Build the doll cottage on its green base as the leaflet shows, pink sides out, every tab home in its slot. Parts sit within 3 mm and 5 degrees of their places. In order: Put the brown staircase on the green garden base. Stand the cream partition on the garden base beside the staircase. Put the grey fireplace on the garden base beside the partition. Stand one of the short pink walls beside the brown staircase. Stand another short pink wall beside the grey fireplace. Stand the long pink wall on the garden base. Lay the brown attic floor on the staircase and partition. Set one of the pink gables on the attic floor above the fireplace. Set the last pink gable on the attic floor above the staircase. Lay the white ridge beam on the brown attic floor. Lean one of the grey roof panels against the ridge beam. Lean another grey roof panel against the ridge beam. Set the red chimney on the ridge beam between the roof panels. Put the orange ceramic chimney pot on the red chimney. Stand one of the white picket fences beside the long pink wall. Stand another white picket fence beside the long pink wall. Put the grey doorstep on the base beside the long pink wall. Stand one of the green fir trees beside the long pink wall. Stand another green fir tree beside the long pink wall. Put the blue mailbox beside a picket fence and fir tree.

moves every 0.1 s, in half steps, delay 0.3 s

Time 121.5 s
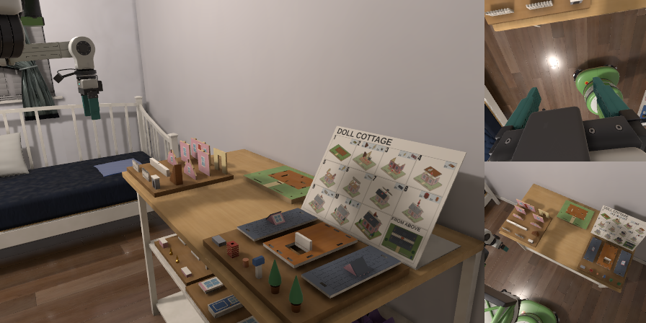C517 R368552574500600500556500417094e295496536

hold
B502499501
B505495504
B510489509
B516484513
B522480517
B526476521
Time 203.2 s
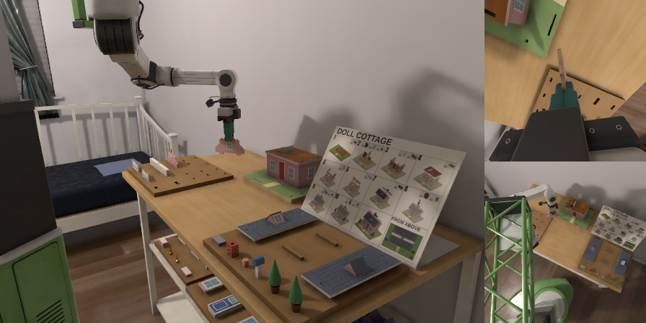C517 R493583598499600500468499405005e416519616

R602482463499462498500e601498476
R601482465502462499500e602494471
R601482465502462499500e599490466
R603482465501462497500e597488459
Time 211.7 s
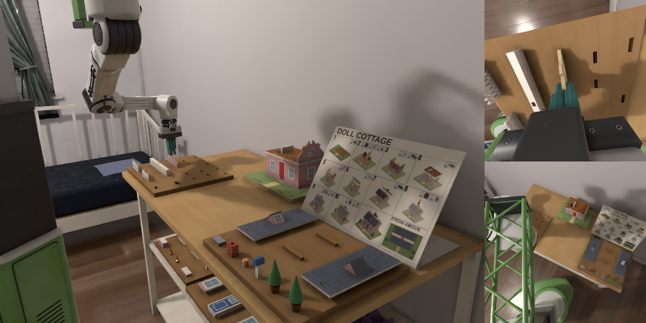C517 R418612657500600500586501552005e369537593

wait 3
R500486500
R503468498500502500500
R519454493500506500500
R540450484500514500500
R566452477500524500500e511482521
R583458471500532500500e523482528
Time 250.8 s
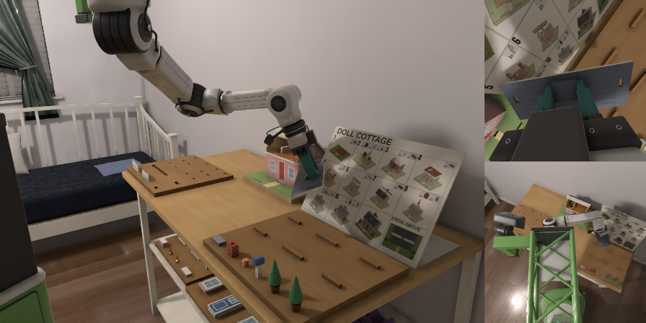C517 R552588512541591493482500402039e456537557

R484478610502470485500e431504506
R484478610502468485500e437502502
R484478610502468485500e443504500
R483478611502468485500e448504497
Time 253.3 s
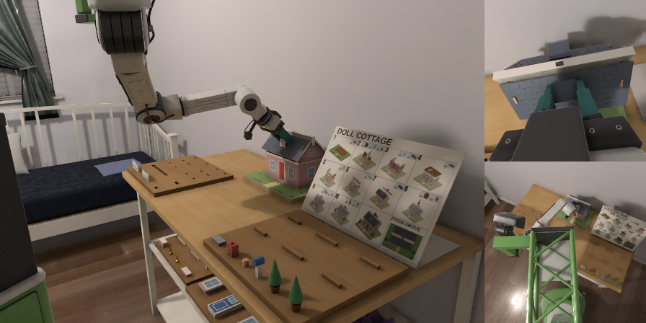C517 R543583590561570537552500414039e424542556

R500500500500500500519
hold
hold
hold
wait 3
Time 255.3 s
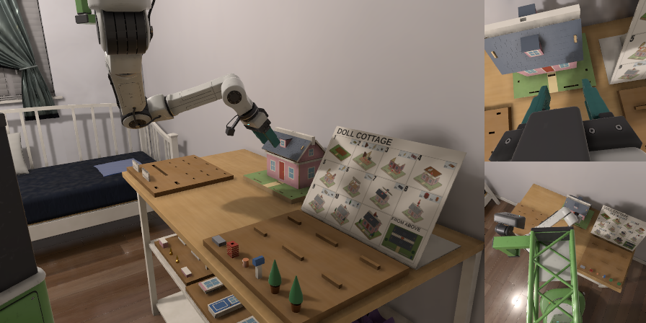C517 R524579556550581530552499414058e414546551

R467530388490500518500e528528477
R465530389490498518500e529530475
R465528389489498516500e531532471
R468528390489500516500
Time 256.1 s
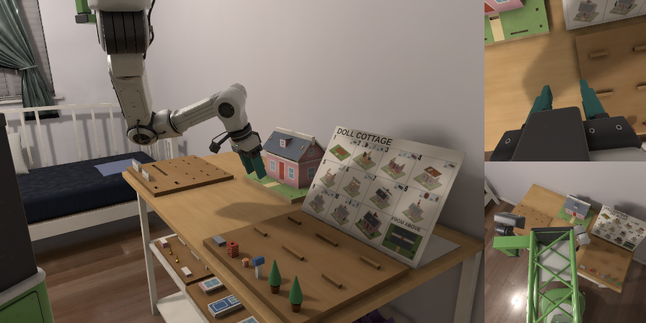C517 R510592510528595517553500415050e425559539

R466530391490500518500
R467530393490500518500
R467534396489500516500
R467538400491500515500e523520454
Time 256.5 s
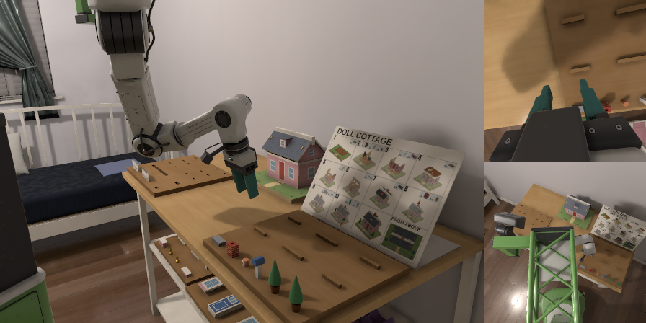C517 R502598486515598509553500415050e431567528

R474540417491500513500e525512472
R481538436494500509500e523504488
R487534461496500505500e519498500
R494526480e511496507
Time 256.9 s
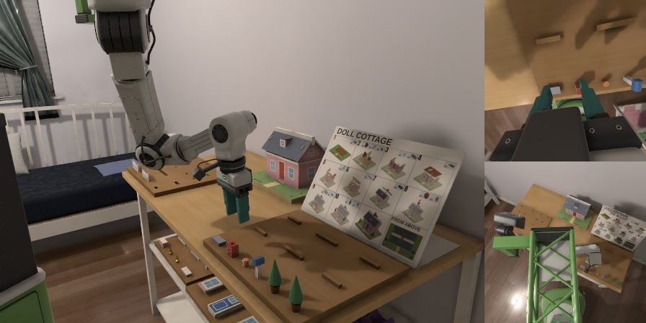C517 R496605466505600503553500415050e435571520

R498514494e504498507
R499504498e500498504
hold
hold
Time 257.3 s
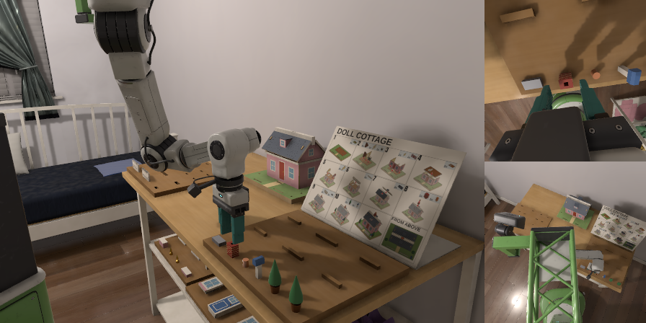C517 R493612457500600501553500415050e440571519

R501516502
R503530501500500500490
R503536501
R500532500500502500500
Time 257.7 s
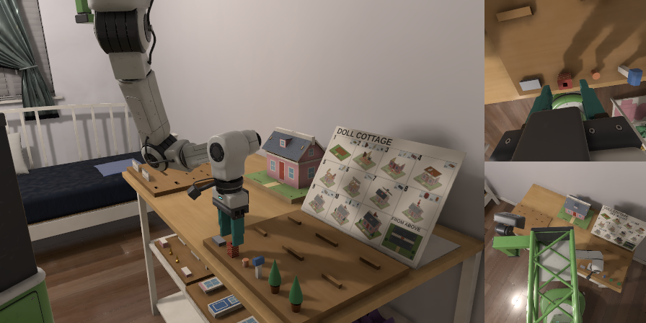C517 R493613457500600500553500415050e440570519

R500520500
hold
hold
R500498500500500500460
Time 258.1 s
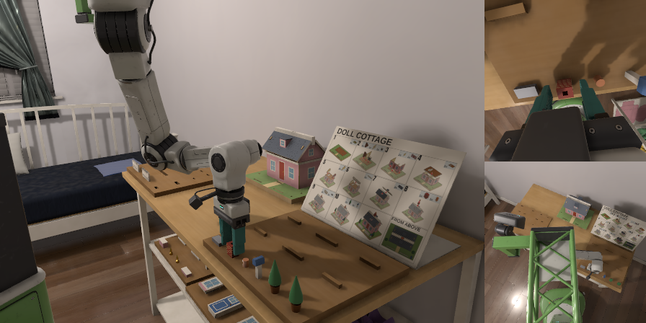C517 R493620457500600500552500415045e439570520

hold
hold
hold
hold
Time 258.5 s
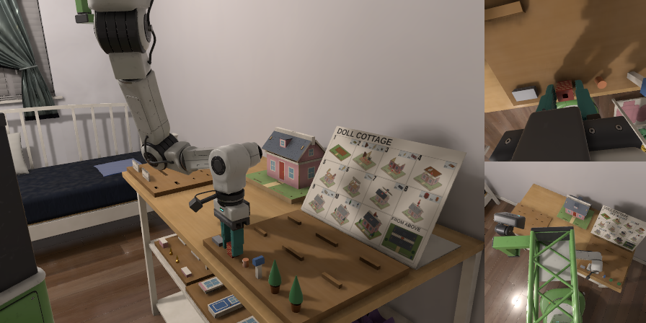C517 R493621457500600500552500415031e439570520

hold
R500484500
R500468500
R502450506
R507438519
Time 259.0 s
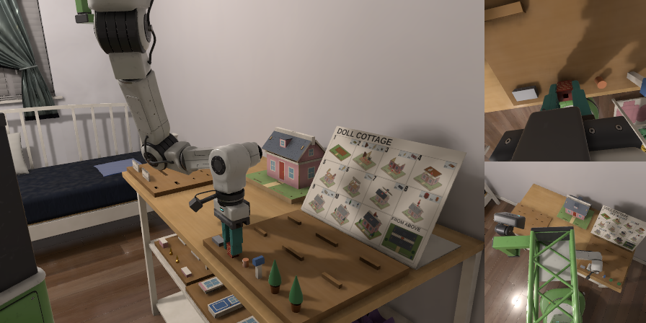C517 R493620457500600500552500415025e439570520

R518436548e511490521
R529442572e526470557
R535450589e540446589
R538456594e542428604
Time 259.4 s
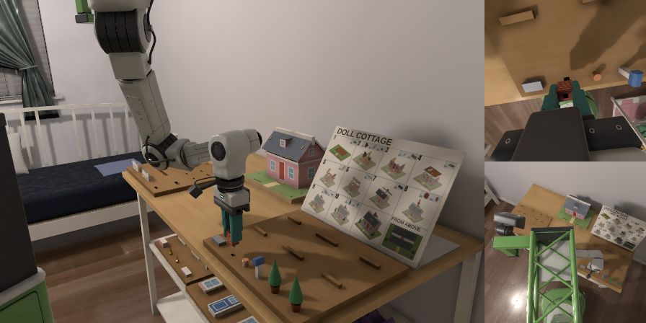C517 R494609460500600500552500415025e441569522

R541460597e537414607
R542464599e531400606
R543466601e516406589
R542466599e496430562
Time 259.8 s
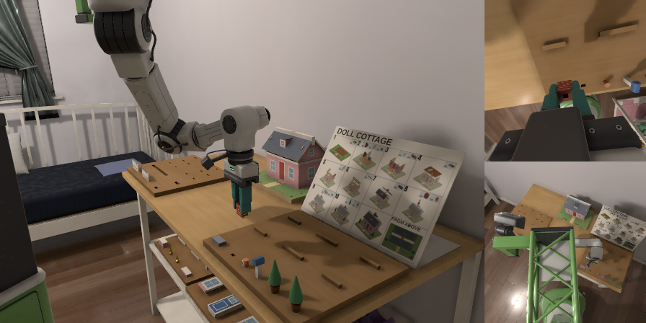C517 R502598479500600500552500415025e449555542

R541468597e485450543
R540468600e485458536
R540468600e487460532
R540468600e491460527
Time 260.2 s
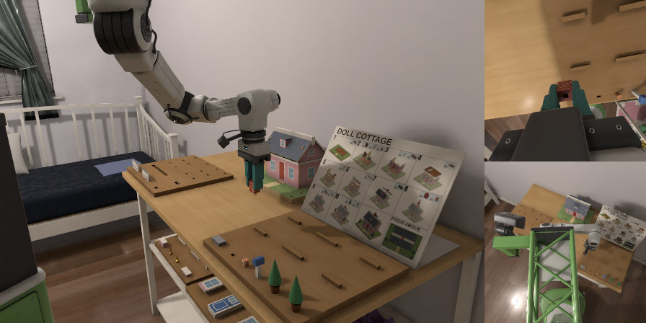C517 R510592497500600500552500415025e451541555

R542468599e494460525
R542468599e500460522
R542468599e503462519
R541468597e509462518
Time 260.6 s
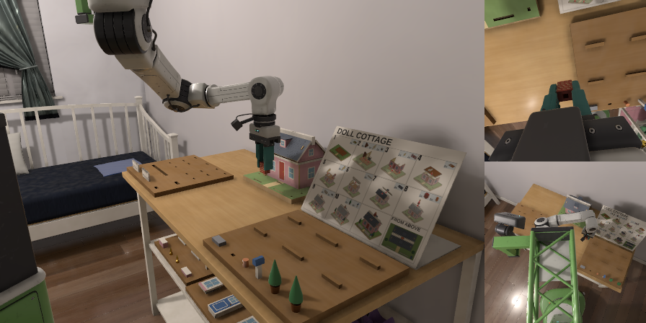C517 R520584522500600500552500415025e448530563

R541468597e512462516
R540466600e516462514
R540468600e521462510
R541468597e529462508
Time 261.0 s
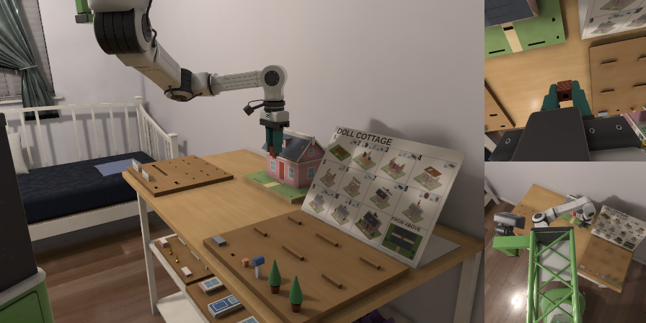C517 R529577543500600500552500415025e450522567

R542468599e532460506
R542470599e537460502
R540474600e544462498
R541480597e550466492
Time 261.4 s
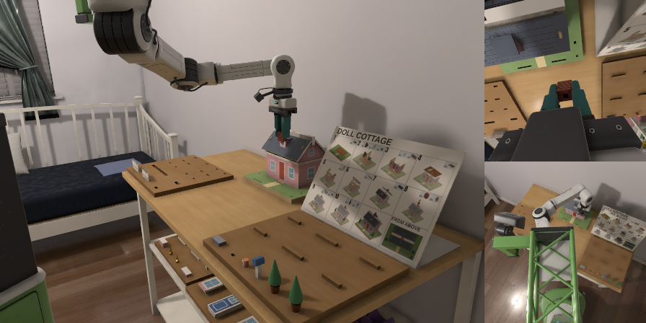C517 R538570564500600500552500415025e456514569

R536490586e554474487
R529500572e549486483
R518512548
R511520524
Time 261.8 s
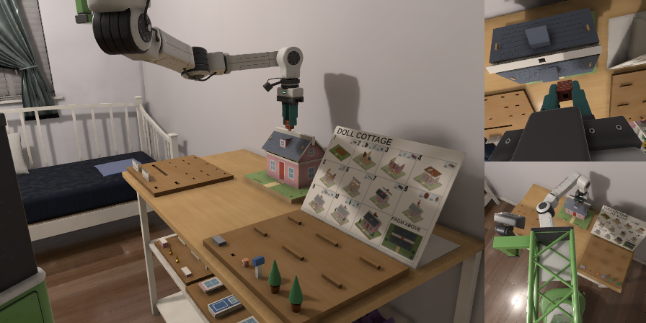C517 R546565585500600499552500415025e467506567

R503514508
hold
hold
hold
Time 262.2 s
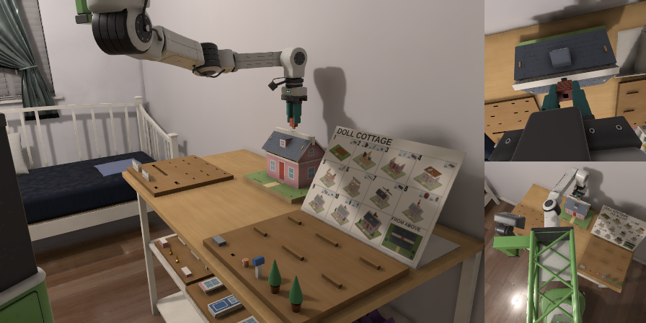C517 R550568594500600500552500415025e473506565

R500502500
R501504502499502498500
R501508502
R500514500500500500500
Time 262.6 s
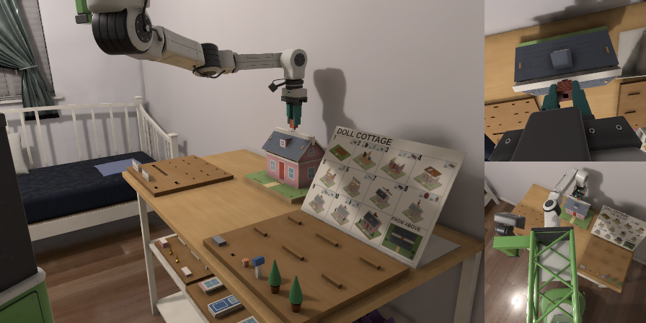C517 R550568594500600500552500415025e472506565

R501518497
R501518497
R500510500
hold
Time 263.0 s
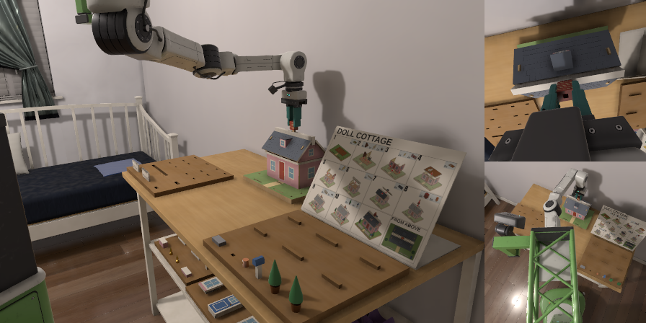C517 R550571594500600500552500414025e473508564

hold
R500502500500500500519
hold
hold
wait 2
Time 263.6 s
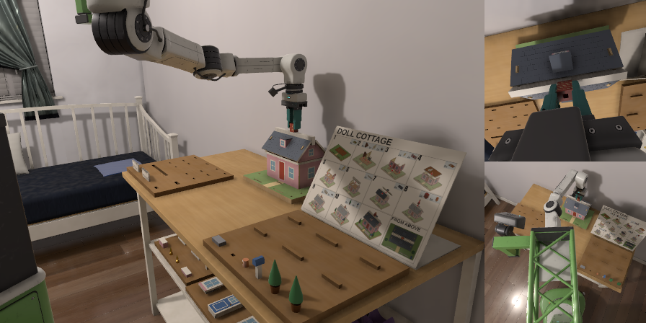C517 R550572594500600500552500414025e473508564

hold
hold
hold
R500478500
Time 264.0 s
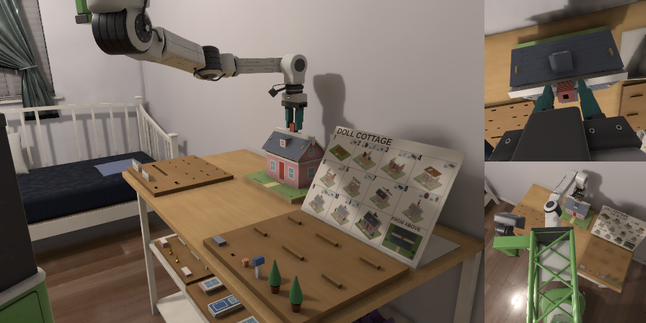C517 R550573594500600500552500414044e473508564

R498456497
R492444477
R483450451
R473476425e452508518
R468502404e451524512
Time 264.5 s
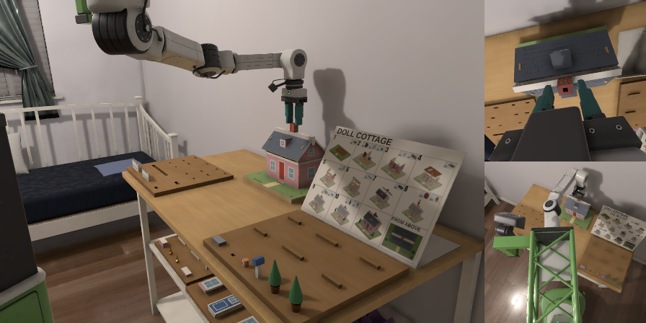C517 R549565592501600500552500414044e471506566

R467520396e456536505
R468528397498500501494e464540499
R468534397e469542496
R468536397e476542492
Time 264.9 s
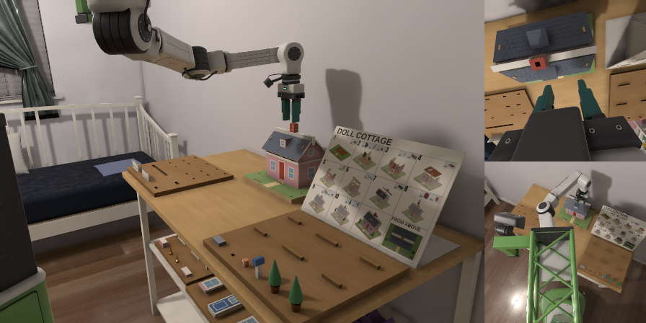C517 R543564574501600501551500414044e460510568

R466534398e479542490
R466534398e485540488
R466534398e490540485
R469534399e495540482
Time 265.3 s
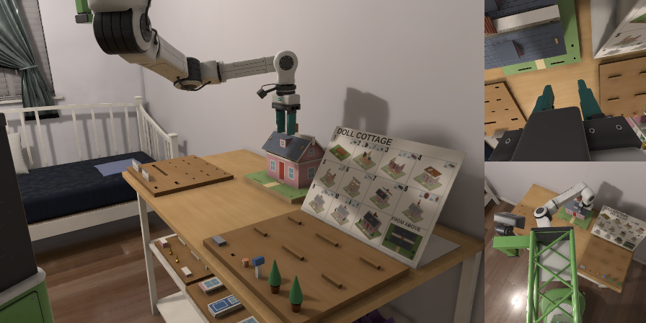C517 R536571553501600500552500414038e455519567

R469534399e500538481
R467534400
R467534400498498501500
R467534400
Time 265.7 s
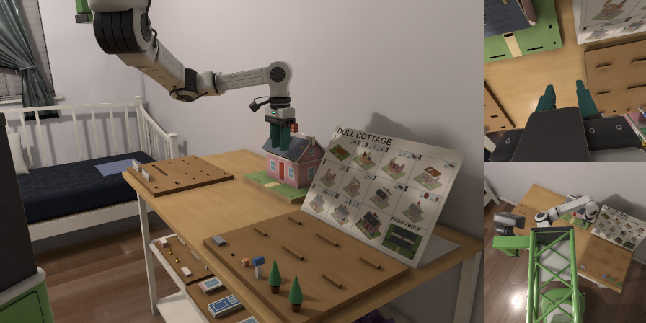C517 R530577534501600500552500414038e453525564

R468534402e515536471
R468534402
R467534400
R467532400
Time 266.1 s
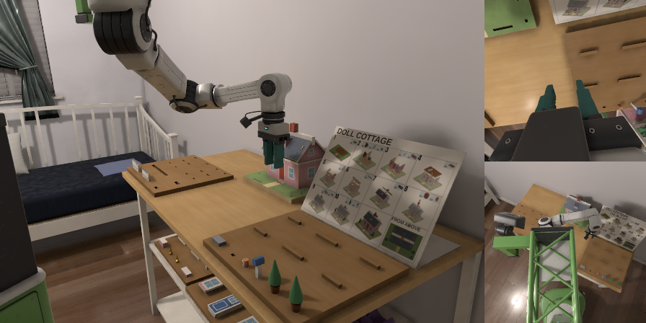C517 R522586510500600500552500415038e455536558

R467532400e527538457
R469534399e539522464
R470534401500500500500e549514464
R468534402e542522454
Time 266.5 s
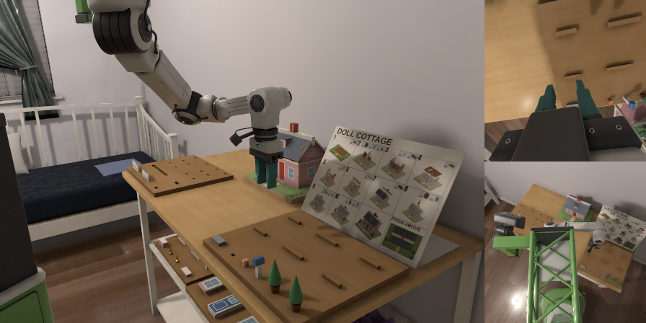C517 R515593488500600500552500415038e460545549

R467536403e532536442
R468538402e525542435
R469542406e518542432
R470542412e512538433
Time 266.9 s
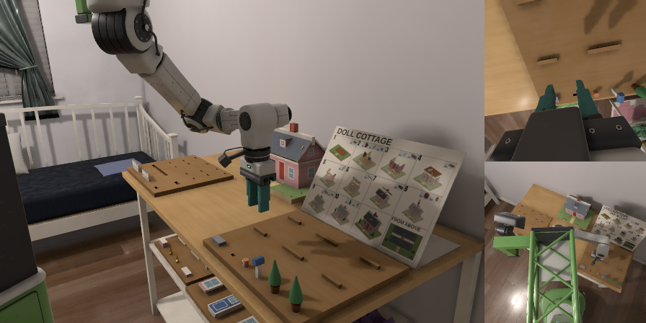C517 R509601467500600500552500415038e469550539

R477544427e507532444
R482542445e503524456
R489534467
R495524484
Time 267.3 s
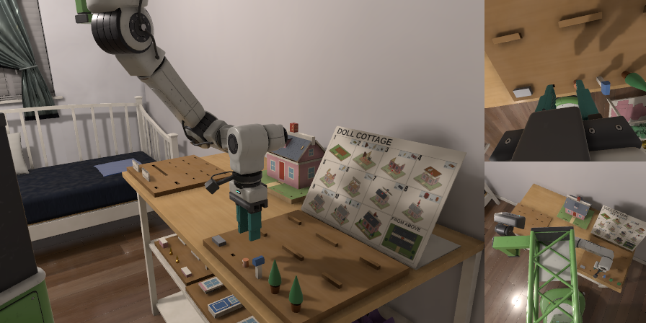C517 R503610448500600500553500415038e472558525

R498514494
hold
hold
hold
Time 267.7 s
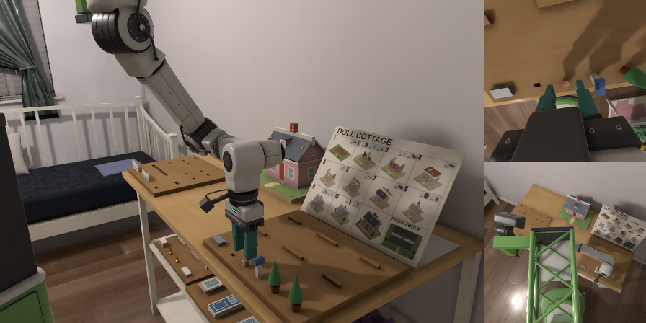C517 R501616444500600500552500415038e471561522

R500514500
R502526499500500500491
R500532500
R500528500
R500518500
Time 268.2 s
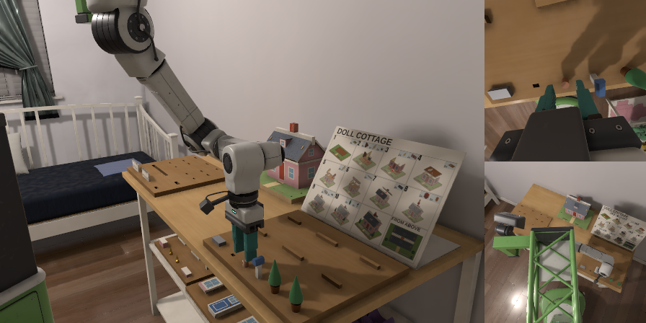C517 R501618444500600500552500415038e470561521

hold
hold
R500498500500500500471
hold
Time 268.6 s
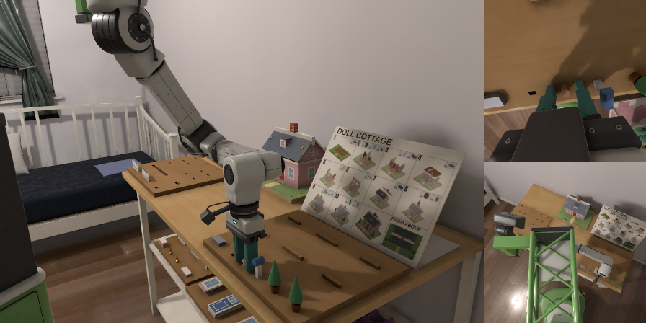C517 R501623444500600500552500415029e469562521

hold
R500500500
hold
hold
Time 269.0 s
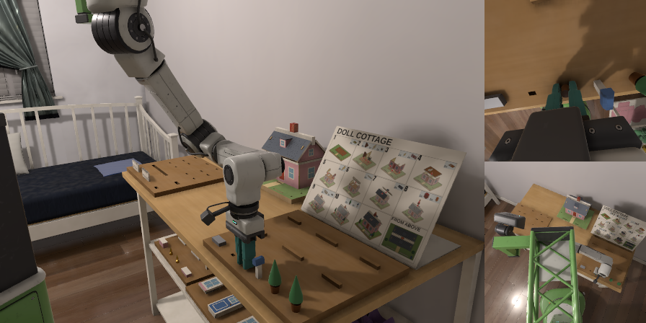C517 R501623444500600500552500415014e469562521

R500484500
R501466502
R503448508e515488512
R506436520e517482520
R512426542e510474534
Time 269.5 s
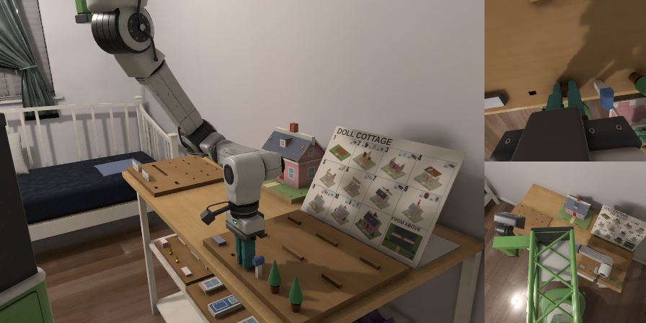C517 R501621444500600500552500415014e470561521

R519424564e508464550
R525432581e517440572
R529442591e510434579
R532452596e488444574
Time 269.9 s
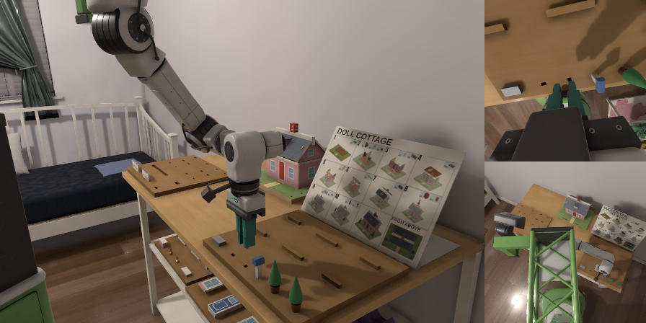C517 R503606450501600500552499415014e472556529

R532460598e472454568
R531464601e466454562
R532466603e463454557
R534468602e464456551
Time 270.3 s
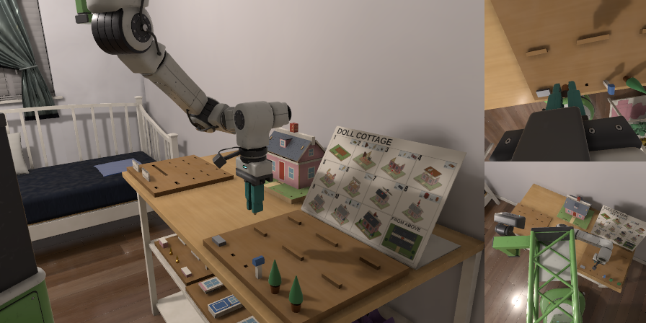C517 R510595470500600500552499415014e471544545

R534470602e465456546
R532468603e467456542
R532468603
R532468603
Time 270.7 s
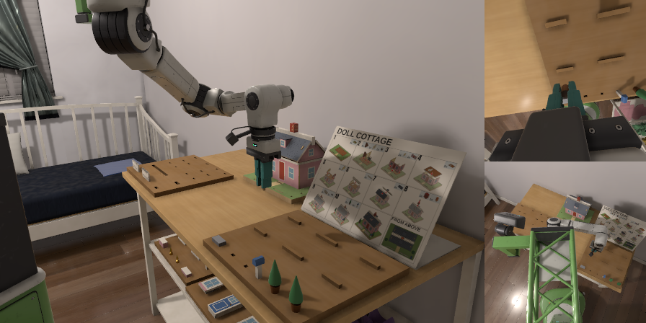C517 R516588489500600500552500415014e465536554

R534468602
R534468602e483458525
R532468603e486458523
R531468601e490464518
